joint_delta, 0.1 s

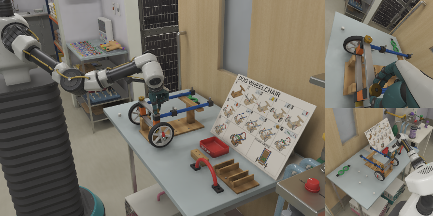R joints 41 48 59 73 -98 -72, 482 -521 170, 0 0 -100, 55 84 0, 25, tips 15 26 124, 24 65 126, 6 66 125, -10 40 66, -21 39 59. Torso joints 436. Base. Camera 0 -1630 734, 38 82 -42, 90 -44 -5

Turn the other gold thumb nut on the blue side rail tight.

R358562660536657750481t501513497i499493498m499494498r500500497l500500498 B500500500
